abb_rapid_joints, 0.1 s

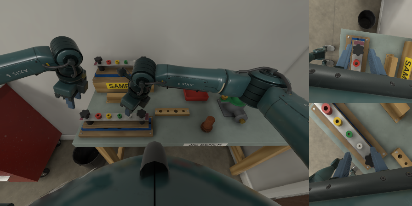R joints 76 11 -85 98 -112 76 26, 429 90 155, 17 30 -94, 87 -49 0, 45. L joints 84 54 -86 111 -107 106 140, 435 303 193, 3 35 -94, 100 -8 0, 38. Torso joints 491. Base. Head 0 49. Camera 107 0 556, 66 0 -75, 0 -100 0
T_ROB_R: MoveAbsJ [76.0,11.2,-84.8,97.6,-112.1,76.0,25.6], vmax, fine, tool0;
T_ROB_R: g_MoveTo 44.7;
T_ROB_L: MoveAbsJ [84.1,54.2,-86.0,110.8,-106.7,106.5,139.8], vmax, fine, tool0;
T_ROB_L: g_MoveTo 38.4;
Set_torso [490.7];
Set_base [0.0,0.0,0.0];
Set_head [0.0,48.8];

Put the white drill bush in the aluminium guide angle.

T_ROB_R: MoveAbsJ [79.0,16.2,-81.6,104.3,-108.1,79.6,26.4], vmax, fine, tool0;
T_ROB_R: g_MoveTo 53.7;
Set_base [0.1,-0.1,0.0];
Set_head [0.2,48.7];
